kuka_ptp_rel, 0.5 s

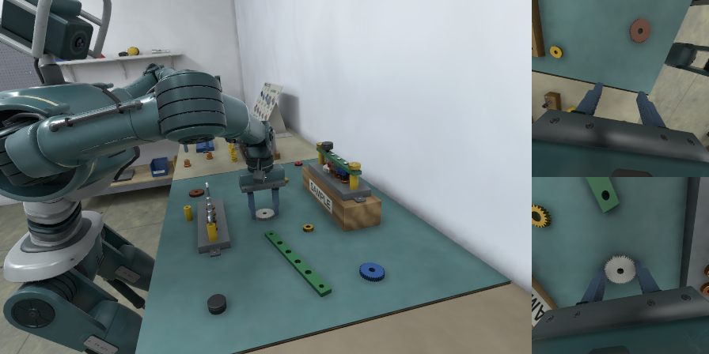R joints 104 28 -117 99 -80 68 -23, 457 -108 14, 0 0 -100, -100 1 0, 49. L joints 124 62 -111 137 -73 85 -19, 302 217 127, 0 0 -100, -100 0 0, 61. Torso joints 347. Base. Camera 342 -775 384, 17 91 -37, 97 -22 -8

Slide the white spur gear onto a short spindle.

R: PTP_REL {A1 3.52, A2 0.90, A3 1.62, A4 1.72, A5 2.88, A6 2.87, A7 0.11}
R: GRIP(38.7)
